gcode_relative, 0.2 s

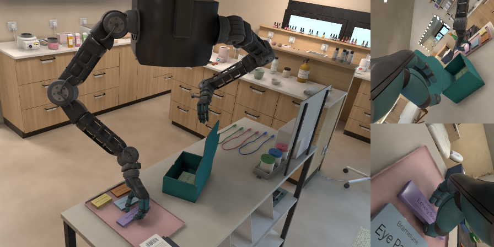R 363 -203 879, 31 -32 -90, 81 58 7, 47, tips 11 14 124, 20 76 125, 4 77 125, -12 74 122. L -48 211 1059, 58 -3 -82, -69 51 -51, 25, tips 15 -27 124, 21 -67 125, 4 -67 125, -13 -68 122. Base. Camera 1311 -389 1770, -84 31 -45, 30 95 11

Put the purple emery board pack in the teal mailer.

T1 G91 G1 X0.0 Y0.0 Z0.0 A0.0 B0.0 C0.0 S20.5
T1 M100 (thumb) 0.4 12.6 -3.1
T1 M100 (index) -0.2 -7.3 -1.2
T1 M100 (middle) 0.0 -4.7 -1.1
T2 G91 G1 X0.0 Y0.0 Z0.0 A0.0 B0.0 C0.0 S25.3
